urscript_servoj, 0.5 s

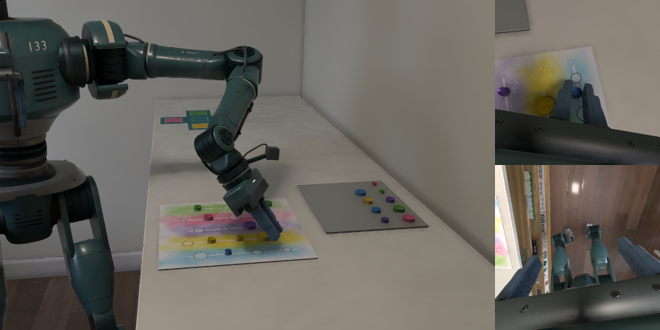R joints 113 28 -85 112 -65 96 -94, 347 -60 281, 0 0 -100, 0 -100 0, 110. L joints 85 65 -107 105 -135 74 102, 500 420 42, 38 43 -82, 75 -66 0, 16. Torso joints 418. Base. Camera 1334 -53 510, -85 42 -33, 45 90 0
servoj([1.9800, 0.4854, -1.4889, 1.9498, -1.1314, 1.6815, -1.6364]) # right
rq_move(0) # right
servoj([1.4876, 1.1369, -1.8613, 1.8371, -2.3525, 1.2953, 1.7820]) # left
rq_move(219) # left
set_torso([0.418])
set_base([0.000, 0.000, 0.0000])

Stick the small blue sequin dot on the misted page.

servoj([1.4509, 1.1168, -1.8632, 1.7275, -2.3627, 1.2149, 1.7435]) # left
rq_move(232) # left
